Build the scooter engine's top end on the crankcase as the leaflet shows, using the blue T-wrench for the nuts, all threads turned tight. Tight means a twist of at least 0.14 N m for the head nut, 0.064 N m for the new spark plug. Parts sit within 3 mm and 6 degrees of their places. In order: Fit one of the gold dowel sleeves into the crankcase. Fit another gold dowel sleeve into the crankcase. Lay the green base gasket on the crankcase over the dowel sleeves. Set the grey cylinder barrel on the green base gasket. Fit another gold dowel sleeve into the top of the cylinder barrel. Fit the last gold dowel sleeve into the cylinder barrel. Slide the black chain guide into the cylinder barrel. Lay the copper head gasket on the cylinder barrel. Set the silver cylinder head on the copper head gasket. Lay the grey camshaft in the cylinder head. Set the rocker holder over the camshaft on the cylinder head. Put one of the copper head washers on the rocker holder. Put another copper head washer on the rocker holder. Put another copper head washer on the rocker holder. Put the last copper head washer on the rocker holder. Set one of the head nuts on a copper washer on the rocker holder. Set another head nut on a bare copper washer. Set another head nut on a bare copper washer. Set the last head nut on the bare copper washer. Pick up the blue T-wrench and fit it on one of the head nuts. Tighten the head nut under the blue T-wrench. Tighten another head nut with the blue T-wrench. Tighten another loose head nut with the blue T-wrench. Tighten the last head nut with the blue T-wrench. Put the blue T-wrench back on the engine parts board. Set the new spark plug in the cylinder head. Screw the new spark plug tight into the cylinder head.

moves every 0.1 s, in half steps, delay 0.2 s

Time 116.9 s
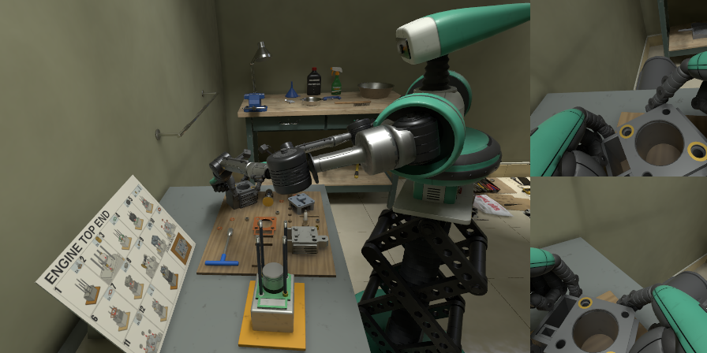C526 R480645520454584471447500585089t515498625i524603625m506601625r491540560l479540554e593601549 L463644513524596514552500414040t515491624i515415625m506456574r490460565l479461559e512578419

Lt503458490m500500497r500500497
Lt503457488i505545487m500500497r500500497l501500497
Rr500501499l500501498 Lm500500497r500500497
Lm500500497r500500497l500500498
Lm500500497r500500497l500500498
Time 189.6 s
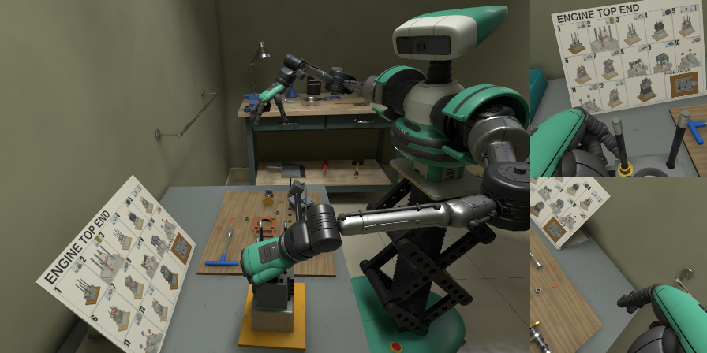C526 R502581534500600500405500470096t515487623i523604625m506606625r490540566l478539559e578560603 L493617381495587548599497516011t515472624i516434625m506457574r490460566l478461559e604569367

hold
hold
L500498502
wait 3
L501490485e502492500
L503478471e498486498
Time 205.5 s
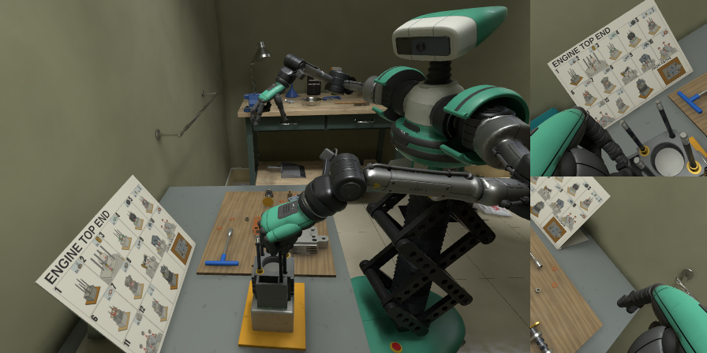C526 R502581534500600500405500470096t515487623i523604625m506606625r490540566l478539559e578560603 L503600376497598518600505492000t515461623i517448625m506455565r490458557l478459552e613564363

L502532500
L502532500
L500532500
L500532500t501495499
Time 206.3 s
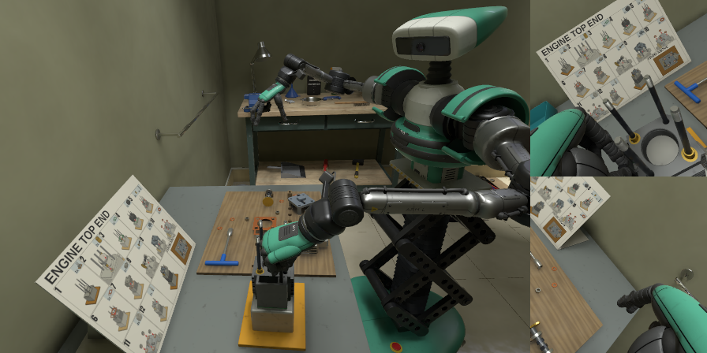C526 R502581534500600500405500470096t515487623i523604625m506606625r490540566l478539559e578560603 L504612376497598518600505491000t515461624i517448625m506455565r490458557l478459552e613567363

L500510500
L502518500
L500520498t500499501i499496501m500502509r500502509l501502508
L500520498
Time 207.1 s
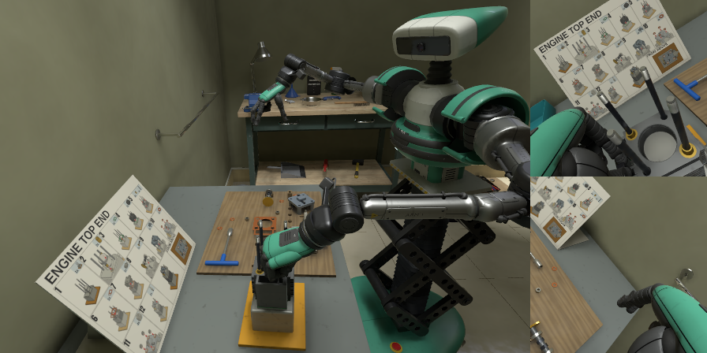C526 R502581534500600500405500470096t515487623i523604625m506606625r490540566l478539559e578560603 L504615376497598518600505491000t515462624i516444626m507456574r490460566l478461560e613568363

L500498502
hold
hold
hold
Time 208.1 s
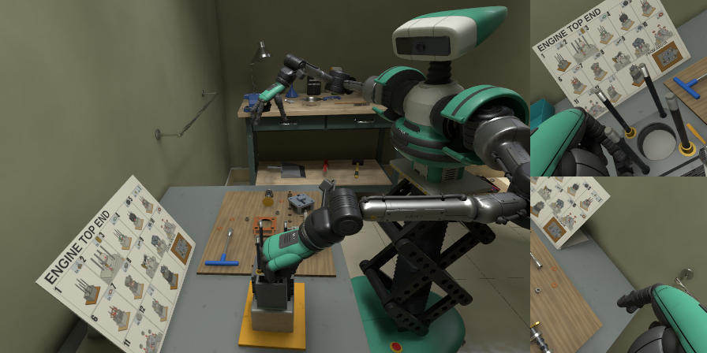C526 R502581534500600500405500470096t515487623i523604625m506606625r490540566l478539559e578560603 L504616376497598518600505491002t515466624i516441626m506457574r490460566l479461560e613568363

Lt500495500i501507500
Lt500495500
Lt500494499
Lt501494498i501507498m500500499r500500499l500500499
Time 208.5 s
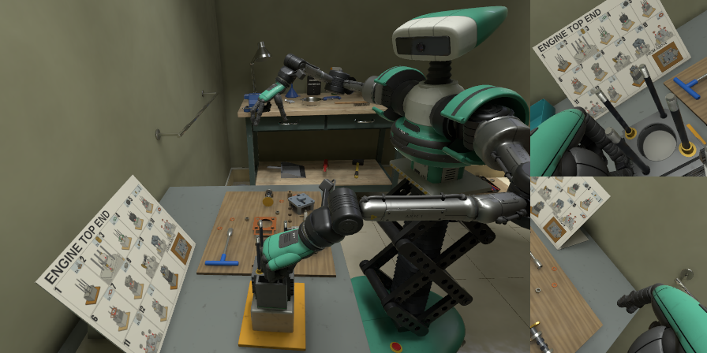C526 R502581534500600500405500470096t515487623i523604625m506606625r490540566l478539559e578560603 L503615376497598518600505492000t515462625i516446626m506457574r490460566l478461560e613568363

Lt501491497i502510497m500500497r500500497l501500497
hold
Li501509497m500500497r500500497l501500497
Lm500500497r500500497
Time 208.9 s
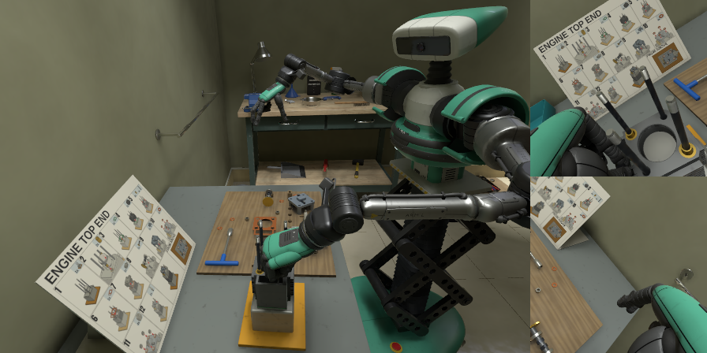C526 R502581534500600499405500470096t515487623i523604625m506606625r490540566l478539559e578560603 L503615376497598518600505492000t515460624i517448626m506456573r490460564l479461558e613567363

Lm500500497r500500497l500500498
Lm500500497r500500497l500500498
Lm500500497l500499498
L502508498500498498500m500500497r499499498l501499498
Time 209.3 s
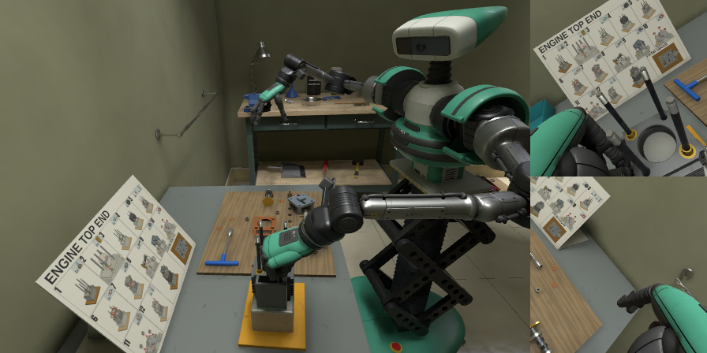C526 R502581534500600499405500470096t515487623i523604625m506606625r490540566l478539559e578560603 L503615376497598518600505492000t514460624i517449626m507456569r491460560l478460555e613567363

L502508498500494498500m500500497
L502508498500490500500m500500497l500499499
L502506500500490500500r500499499
L502506500500490498500
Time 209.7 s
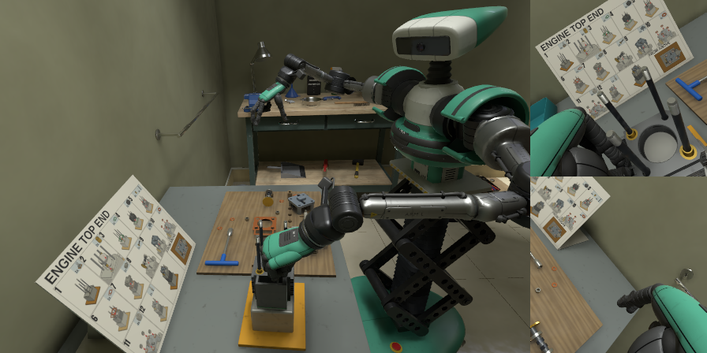C526 R502581534500600499405500470096t515487623i523604625m506606625r490540566l478539559e578560603 L503615376496598518600505496000t514460625i517449625m507455566r490459558l478459553e614567363

L502506500500490498500r500499499
L502506498500492500500
Lt502491497
Lt502493498i501506498m500501500r500500501
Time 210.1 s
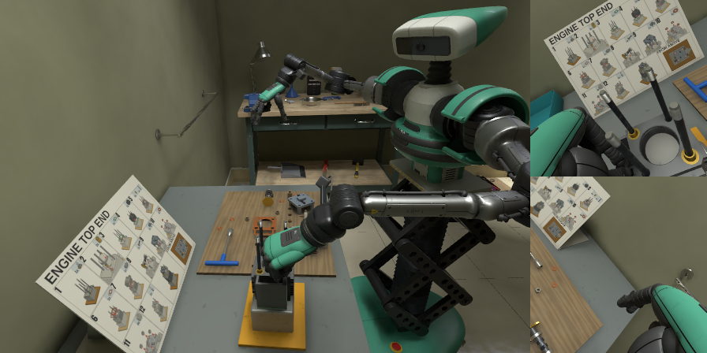C526 R502581534500600499405500470096t515487623i523604625m506606625r490540566l478539559e578560603 L504615376495598517600505502000t514460625i517449625m507455565r490458557l478459553e615567363

Lt501500499i499498500m500501504r500501504l501501503
Lt501508500i498488501m500500506r500501505l501502506
Lt501510500i498486500m500500506r500501506l501502506
Li499487500m500501505r500501505
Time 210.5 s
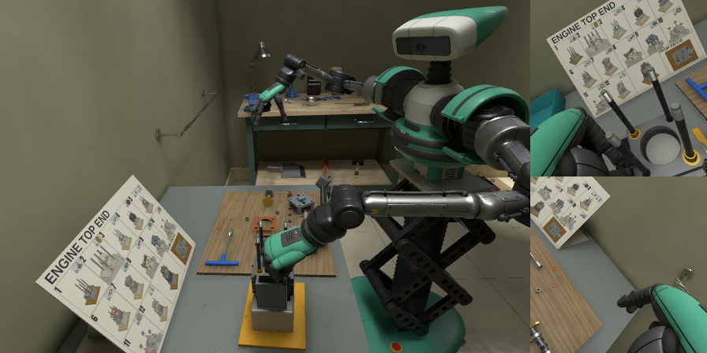C526 R502581534500600499405500470096t515487623i523604625m506606625r490540566l478539559e578560603 L504615376495598517600505503000t514464624i516447626m507456569r490459561l478460556e615567363

hold
Lt500502500i500497499
hold
hold
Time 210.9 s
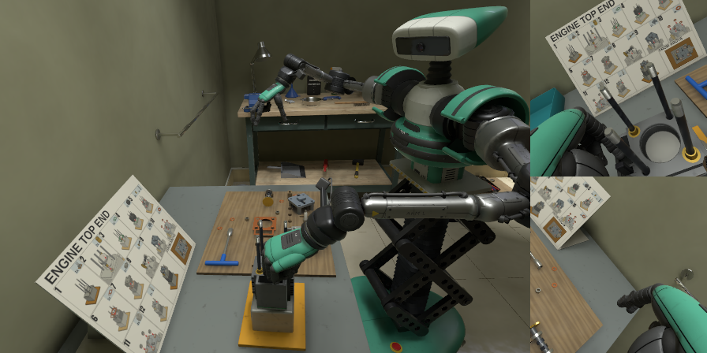C526 R502581534500600500405500470096t515487623i523604625m506606625r490540566l478539559e578560603 L504616376495598517600504503011t515471624i516435625m507457574r490460566l479461559e615567363

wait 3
L500482502
L498464502500504500500
L498450500500506500500
L500444500500506500500
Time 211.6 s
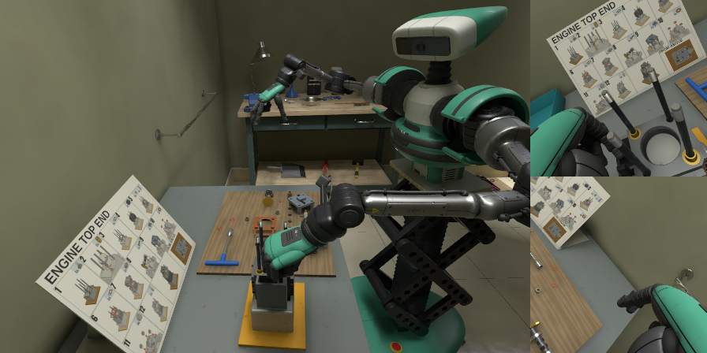C526 R502581534500600500405500470096t515487623i523604625m506606625r490540566l478539559e578560603 L503612376495598517600505502011t515472624i515435625m507457574r490460566l479461559e615567363

L500440500500506500500
L498438500502508500500e488480502
L498438500500508500500
L500440500500506500500
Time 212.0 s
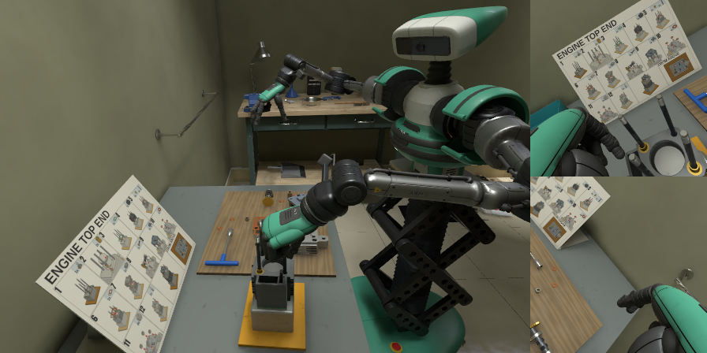C526 R502581534500600500405500470096t515487623i523604625m506606625r490540566l478539559e578560603 L503600376496598518600505497011t515472624i515435625m507457574r490460566l479461559e613564363

L500450500500506498500
L500458500500506498500
L500474500
hold
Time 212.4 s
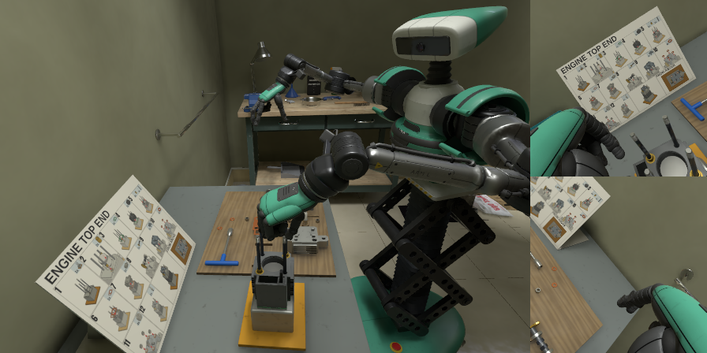C526 R502581534500600500405500470096t515487623i523604625m506606625r490540566l478539559e578560603 L503589376497598518600504493011t515472624i515435625m507457574r490460566l479461559e612562363

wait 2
Lt500501500i500498501
Lt500510502i499488502
L500500500t500524502i499474502
Lt500533499i500467498
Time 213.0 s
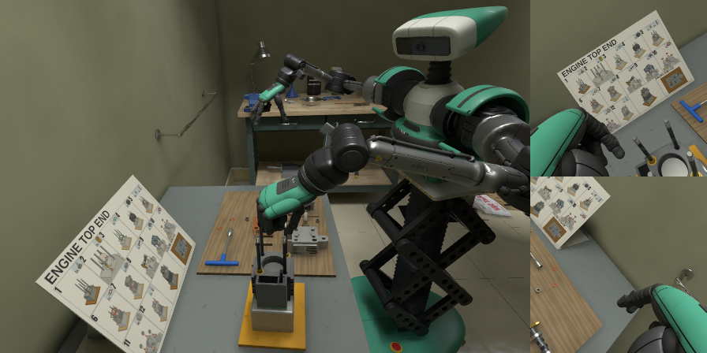C526 R502581534500600500405500470096t515487623i523604625m506606625r490540566l478539559e578560603 L503587376498598518600504492016t515474625i515431626m507457574r490460566l479461559e611561364

Lt500529497i501474496
hold
Lt500508498
hold
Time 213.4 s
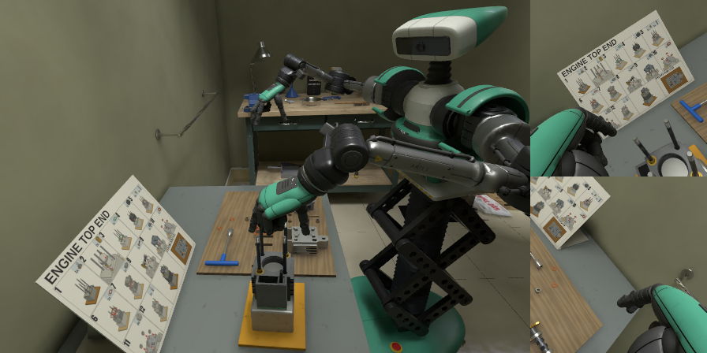C526 R502581534500600500405500470096t515487623i523604625m506606625r490540566l478539559e578560603 L503587376498598518600504492069t515510624i515396624m507457574r490460566l479461559e610561364

hold
L497504519t500498501i500502501
L494508542498502500500t500494502i500506502m500500498r500499498l500500498
L490514567496502501500t500496501i500504501m499500500r500499500l501500500
L488518586496502499500t500495501i500503501
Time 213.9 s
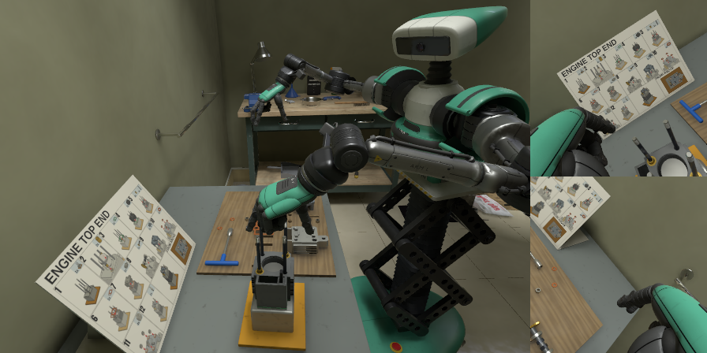C526 R502581534500600500405500470096t515487623i523604625m506606625r490540566l478539559e578560603 L503588378498598517600504492070t515511623i515396624m507457574r490460566l479461559e610561364

L486520598496502499500t500493501i500505501m500500499r500500499l500499499
L485520603494502499500t500496500i500501499m500500501r500500501l500500501
L485522605494504499500t500497499i500506499l500500501e465498517
L487522604494504499500t500496499i500503499
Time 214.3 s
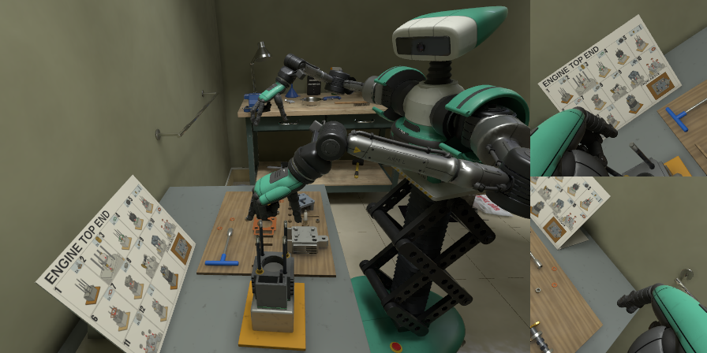C526 R502581534500600500405500470096t515487623i523604625m506606625r490540566l478539559e578560603 L500592397498599514599503490058t515503625i516404626m506457573r490459565l479461558e604562366

L487520602t500494498i500504499
L487524602496502499500i500507493
L485522603494504499500t500494494
L485520603494504501500t500493490i500506490
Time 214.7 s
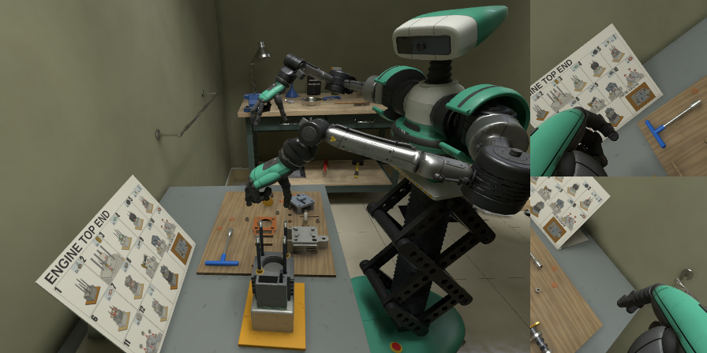C526 R502581534500600500405500470096t515487623i523604625m506606625r490540566l478539559e578560603 L497597419499599510599502488049t515497623i516409625m506457574r490459566l479461560e594563372

L485520603494502501500t500490485i499504492e445498545
L487522602494502499500t500493489i500506490e445496551
L485520603494502499500t501491494i501509494e444500559
L485522603496502501500t502489498i502511497e447504563
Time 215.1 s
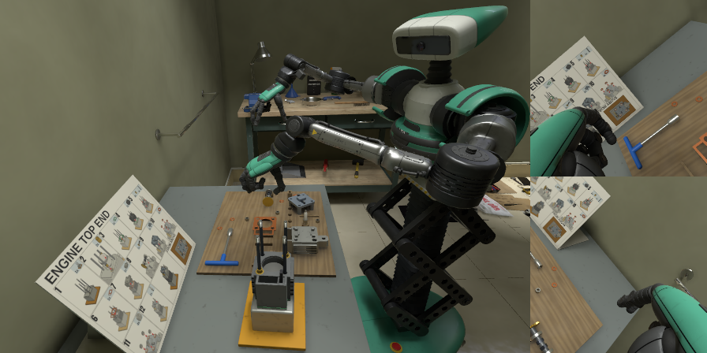C526 R502581534500600500405500470096t515487623i523604625m506606625r490540566l478539559e578560603 L493602442500600506599501485034t516486610i515419612m506457574r490459566l479461560e582563382

L486532598496504501500t500498499i500501499e453508564
L489546590494504501500t500497499i500502499m500500497r500500497l500500498e457514565
L491566569t500500499i501504500m500499500r500501500l500501500e470524555
L494586546498500500500t500498500m500500501l500500501e483536538
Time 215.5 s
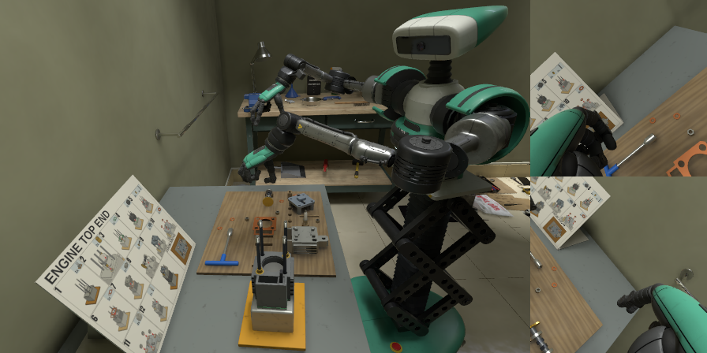C526 R502581534500600500405500470096t515487623i523604625m506606625r490540566l478539559e578560603 L490608463501600502599500483022t517479607i516427608m506457574r490459566l479461560e571564396

L498598523t500497500i500503500l500500501e494542522
L501604506t500498500i500501499m501500500r499500500e500546512
L502602498t501500500i499500500e504544509
L504594497t500501500i500501500
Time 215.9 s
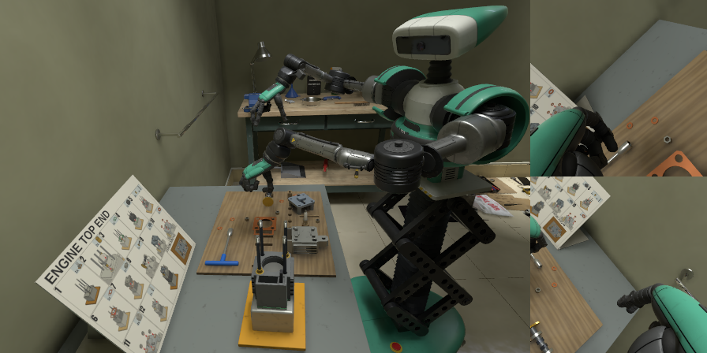C526 R502582534500600500405500470096t515487623i523604625m506606625r490540566l478539559e578560603 L489627472501600500598499483017t517476606i517432608m506457574r490460566l479461560e568573402

L502574500t500498499i500504499m500500498r500499498l500500498
L502552500t500499500i500501500m499500500r500499500l501500500
L500526500t500499500i500499500r500500501
Li500498501l500500501
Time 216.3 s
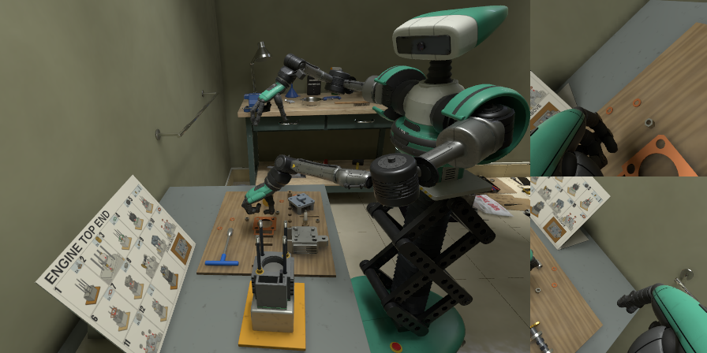C526 R502581534500600500405500470096t515487623i523604625m506606625r490540566l478539559e578560603 L489645472501600500598499483015t517475606i517434607m507456573r490460565l478461559e569581404

hold
hold
hold
L493508507
L485516517
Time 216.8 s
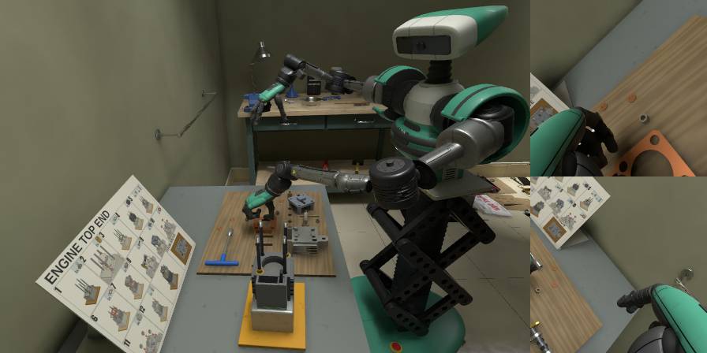C526 R502581534500600500405500470096t515487623i523604625m506606625r490540566l478539559e578560603 L489648472501600500599499483015t517474606i518432608m506456574r490460566l478461560e569581405

L483522519
L485524515
L492524510
L498520502
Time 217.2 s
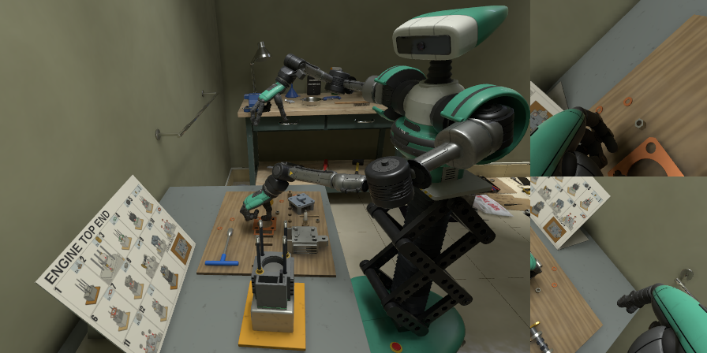C526 R502581534500600500405500470096t515487623i523604625m506606625r490540566l478539559e578560603 L486651475501600500599499483015t517474606i518432608m506456574r490460566l478461560e568584411

L502516500
L502514500
L500510500
L500504500498502500500
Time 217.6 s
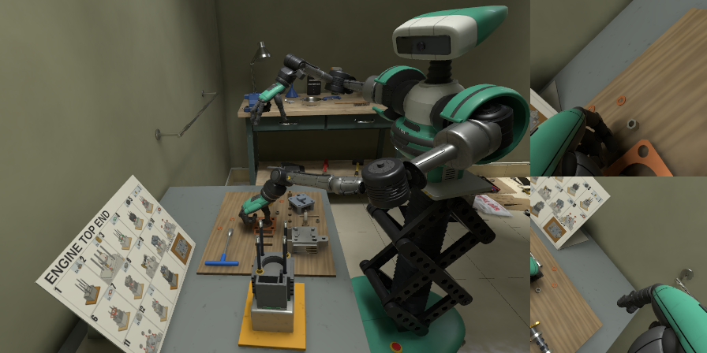C526 R502581534500600500405500470096t515487623i523604625m506606625r490540566l478539559e578560603 L486656476501600501599499483015t517474606i518432608m506456574r490460566l478461560e568586412

hold
hold
Lt500498500i500503500
Lt500495500i500505500
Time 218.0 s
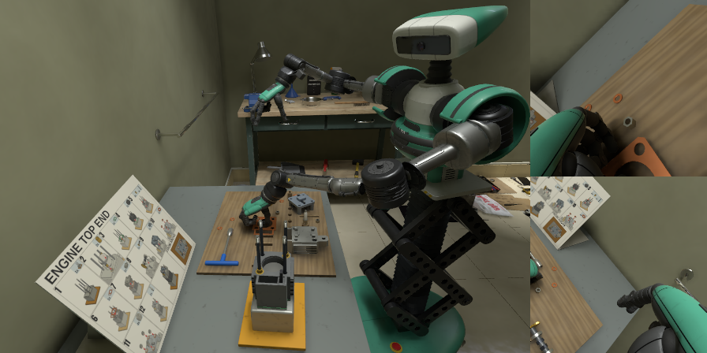C526 R502581534500600500405500470096t515487623i523604625m506606625r490540566l478539559e578560603 L486657476501600500598499482015t517474606i518432608m506456574r490460566l478461560e568586413

Li500505500
Li501505500
Li501505500
Lt501498501i501505500
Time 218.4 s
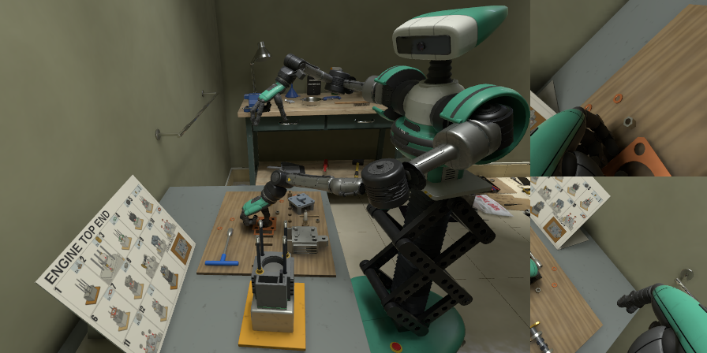C526 R502581534500600500405500470096t515487623i523604625m506606625r490540566l478539559e578560603 L486657476501600500598499482008t517470606i518437608m506456574r490460566l478461560e568586412

Lt500497501i500505500
L500498500t500496500i500505500
Lt500499499i500501499
Lt501493496i502508495m500500499r500500498l501500499
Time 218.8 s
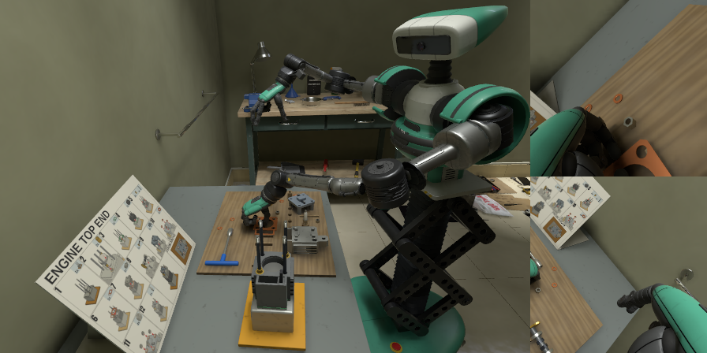C526 R502581534500600500405500470096t515487623i523604625m506606625r490540566l478539559e578560603 L486656476501600500598499482003t517467607i518443609m506456574r490460566l478461560e568586412

Lt501491494i502510493m500500497r500500497l501500497
Lt501495498i501506497
Lt500498499i500504499m500500497r500499498
Lt500498500i500503499m500500499l500499499
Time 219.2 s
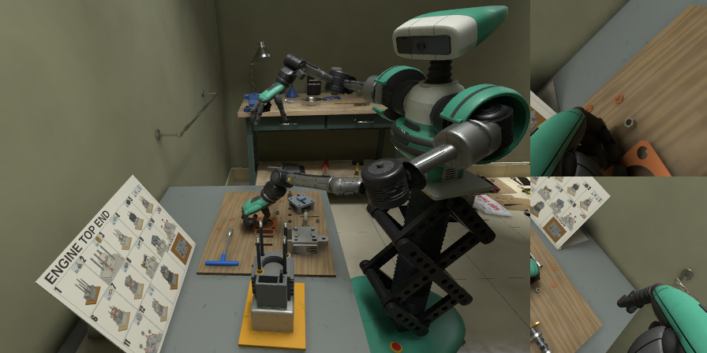C526 R502581534500600500405500470096t515487623i523604625m506606625r490540566l478539559e578560603 L486656476501600500598499482000t518465605i519444607m506456571r490460564l479461557e568586412

hold
L500494498
L500486498e497488494
L500472500e496482491
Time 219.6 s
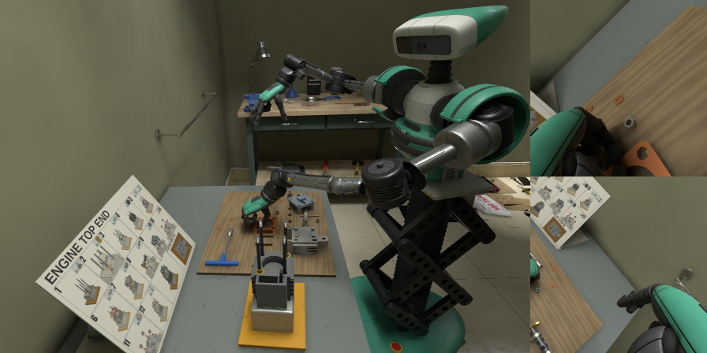C526 R502581534500600500405500470096t515487623i523604625m506606625r490540566l478539559e578560603 L486656476501600500598499482000t517465606i519445608m506456570r490459563l479460556e568585412

L500464502e497482493
L500460502e498482490
L500464500e499484492
L500478500
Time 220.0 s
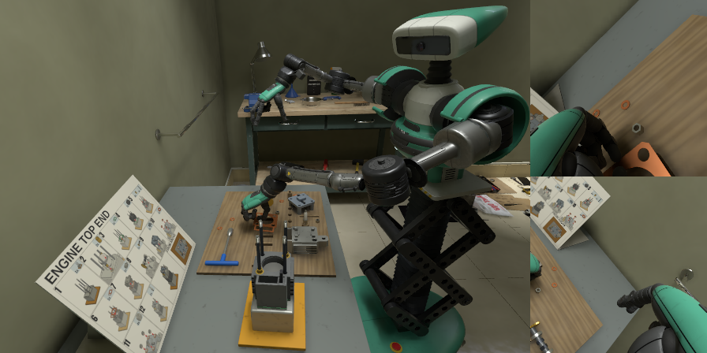C526 R502581534500600500405500470096t515487623i523604625m506606625r490540566l478539559e578560603 L486649476500600500598500482000t517466606i519445607m506456570r490459563l479460556e567582410

hold
hold
hold
L500480500
L500454500
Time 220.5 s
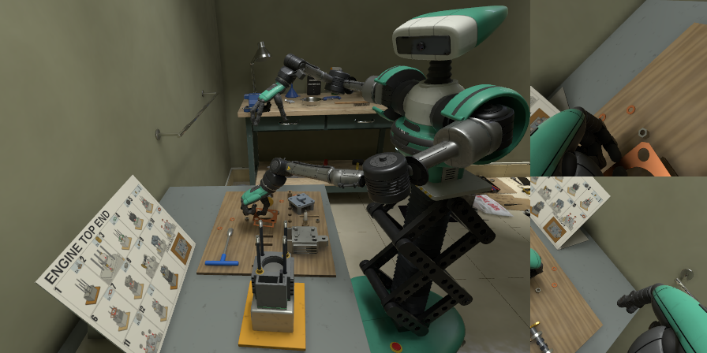C526 R502581534500600500405500470096t515487623i523604625m506606625r490540566l478539559e578560603 L486646476501600500598499482000t517466606i519445607m506456570r490459563l479460556e567580410

L500426498
L500408500e495458487
L500394500e496450489
L500390500e498452490
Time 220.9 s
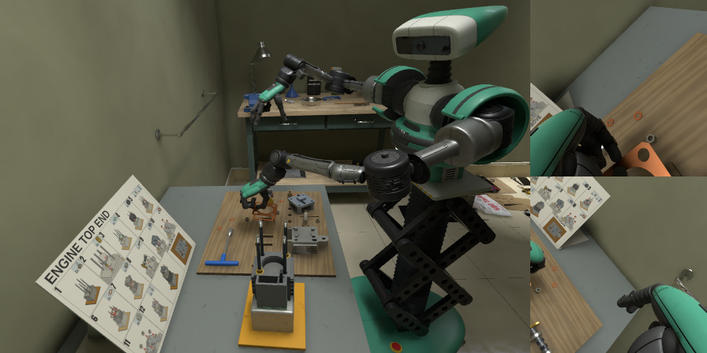C526 R502581534500600500405500470096t515487623i523604625m506606625r490540566l478539559e578560603 L486635476500600500598500482000t517466607i519445607m506456570r490459563l479460556e567575407

L500390500e497452494
L500392500e498452498
L497390496e500452500
L498392488502500498500e500452500
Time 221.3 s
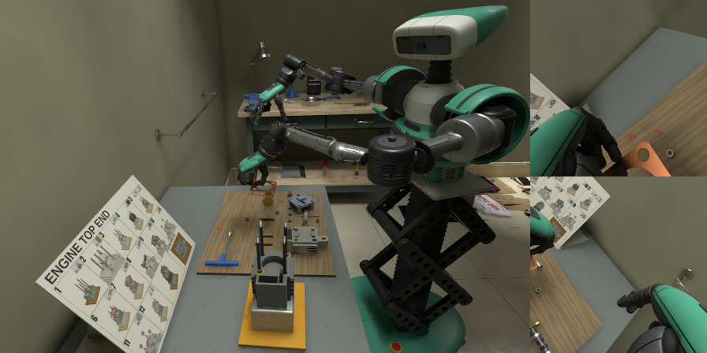C526 R502582534501600500405500470096t515487623i523604625m506606625r490540566l478539559e578560603 L486612476500600500598500482000t517466607i519445607m506456570r490459563l479460556e566564406

L503412461501500496500t501496498i501504499
L503436430501500494500
L504464406500500492500
L504488393500500490500
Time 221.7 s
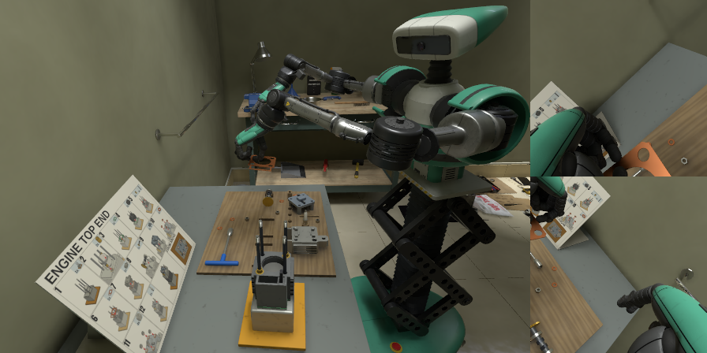C526 R502582534501600499405500470096t515487623i523604625m506606625r490540566l478539559e578560603 L486591470502600500598498482000t517466607i519445608m506456570r490459563l479460556e568556402

L506500391500500490500
L506502391498500490500e531500451
L506500391499500492500e532498455
L504500391500500492500e529500462
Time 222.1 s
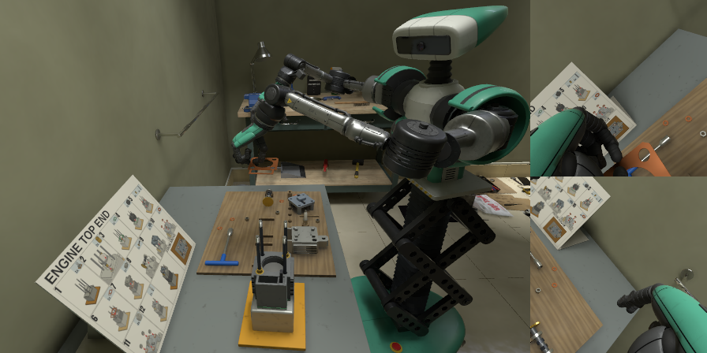C526 R502581534500600500405500470096t515487623i523604625m506606625r490540566l478539559e578560603 L487588447509600500598492482000t518466607i519446608m506456570r490459563l479460556e574557391

L504500391500500492500
L506502391500498490500
L506500391500498490500
L504498391498500490500
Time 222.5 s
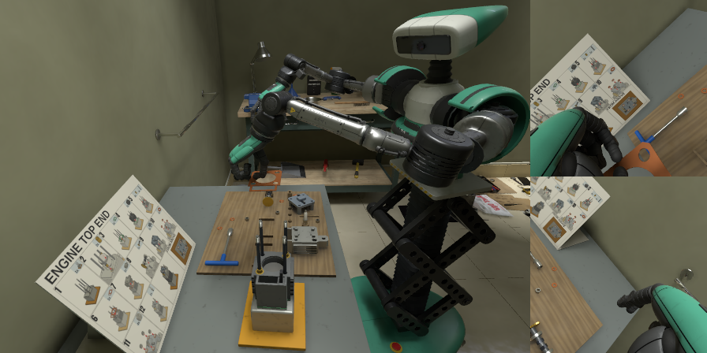C526 R502581534500600500405500470096t515487623i523604625m506606625r490540566l478539559e578560603 L488589423515599500597486482000t518466607i519446608m506456570r490459563l479460556e580558383

L506500391499500492500
L507500395500500492500e509492492
L505506397499500492500e504488497
L503510408499500492500
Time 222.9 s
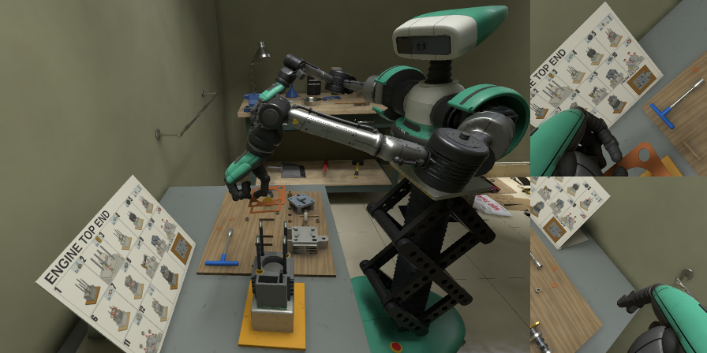C526 R502581534500600500405500470096t515487623i523604625m506606625r490540566l478539559e578560603 L490589400521598501596479483000t518466607i519446608m506456570r490459563l479460556e583557381

L503528442
L500536480
L502526498
hold
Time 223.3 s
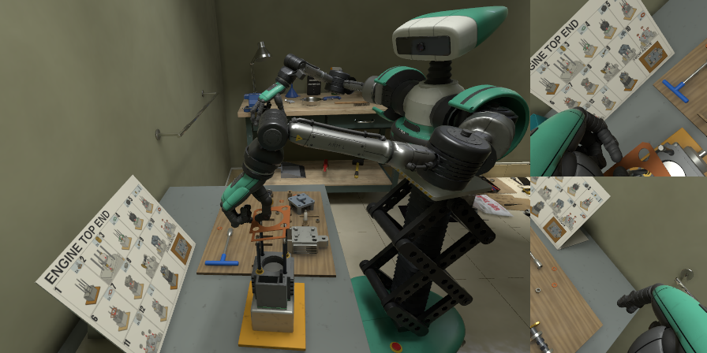C526 R502581534500600500405500470096t515487623i523604625m506606625r490540566l478539559e578560603 L491593384526597500595474482000t518466607i519446608m506456570r490459563l479460556e583558381

hold
L500500500
L500500502
L500500510498500500500
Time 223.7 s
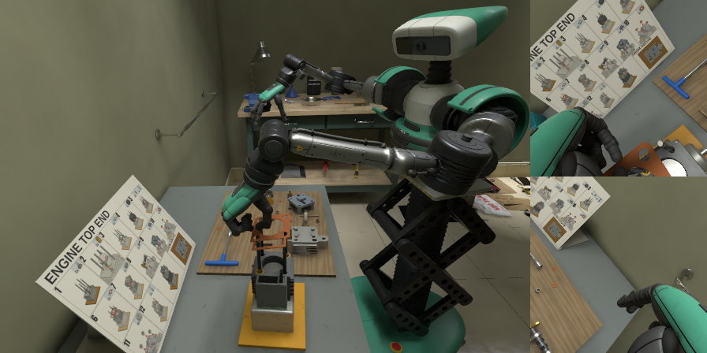C526 R502581534500600500405500470096t515487623i523604625m506606625r490540566l478539559e578560603 L491596384526597500595475483000t518466607i519446608m506456570r490459563l479460556e583559380

L502500520496500501500
L503498524496500501500
L503498524496500501500
hold
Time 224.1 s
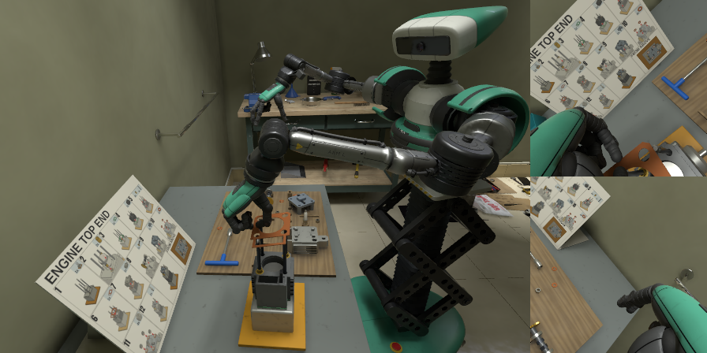C526 R502581534500600500405500470096t515487623i523604625m506606625r490540566l478539559e578560603 L491596387525597498595475483000t518466607i519446608m506456570r490459563l479460556e584559380

L501500504
hold
hold
L502502502
L502504502
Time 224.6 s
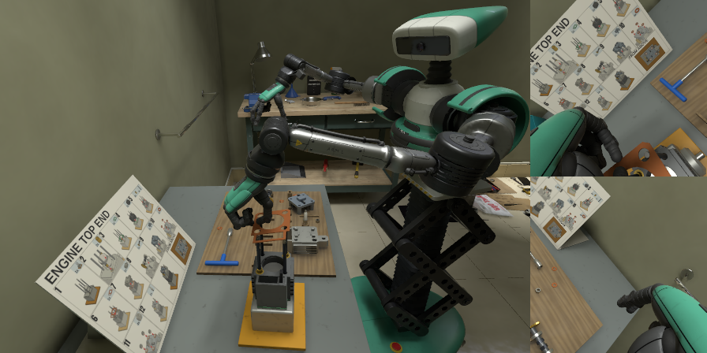C526 R502581534500600500405500470096t515487623i523604625m506606625r490540566l478539559e578560603 L491596389525597497595475483000t518466607i519446608m506456570r490459563l479460556e584559380

hold
L500502498
L500506500
L500510500
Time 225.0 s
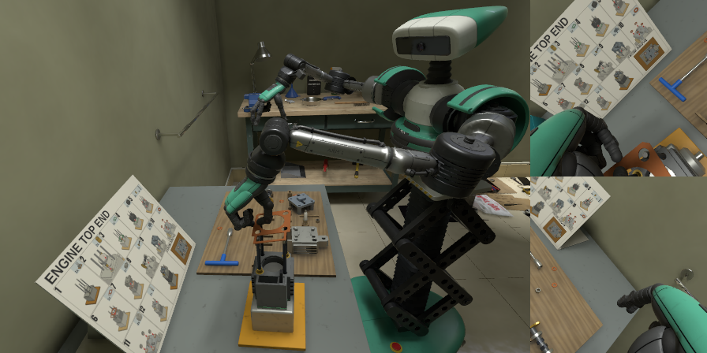C526 R502581534500600500405500470096t515487623i523604625m506606625r490540566l478539559e578560603 L491596389525597497595475483000t518466607i519446608m506456570r490459563l479460556e584559379

L502514500
L502514500
L500514500
L500514500
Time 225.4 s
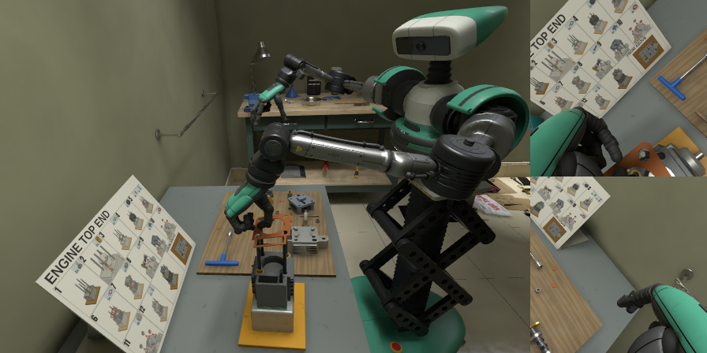C526 R502581534500600500405500470096t515487623i523604625m506606625r490540566l478539559e578560603 L491599389525597497595475483000t518466607i519446608m506456570r490459563l479460556e585561379

L500514500
L500514500
L500518500
L502522500
